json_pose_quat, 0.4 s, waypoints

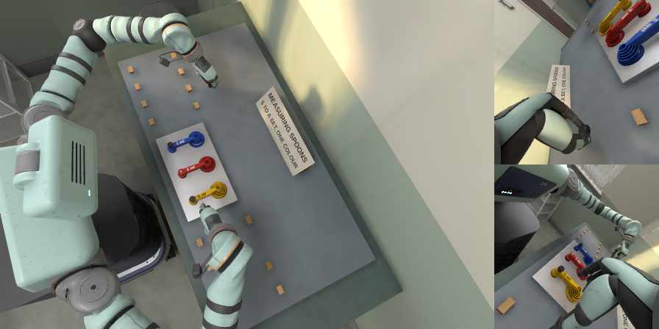R 470 -186 149, 0 0 -100, 1 100 0, 61, tips 13 -11 103, 13 89 104, 5 36 62. L 645 238 98, 16 9 -98, -46 89 0, 6, tips 13 -26 104, 13 -51 105, 6 -38 53. Base. Camera 478 -265 898, 19 24 -95, 90 -42 8
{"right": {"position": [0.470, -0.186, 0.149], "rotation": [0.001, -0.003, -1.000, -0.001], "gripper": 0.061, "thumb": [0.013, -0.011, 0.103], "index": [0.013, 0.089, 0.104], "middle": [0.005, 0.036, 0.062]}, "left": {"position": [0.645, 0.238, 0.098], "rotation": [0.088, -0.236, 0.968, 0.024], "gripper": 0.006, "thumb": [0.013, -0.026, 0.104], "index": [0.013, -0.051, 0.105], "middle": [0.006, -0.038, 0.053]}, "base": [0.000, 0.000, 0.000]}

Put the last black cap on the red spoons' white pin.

{"right": {"position": [0.470, -0.186, 0.150], "rotation": [0.001, -0.003, -1.000, 0.000]}, "left": {"position": [0.548, 0.123, 0.097], "rotation": [0.089, -0.099, 0.991, 0.007], "gripper": 0.000, "thumb": [0.014, -0.037, 0.101], "index": [0.015, -0.041, 0.102]}}
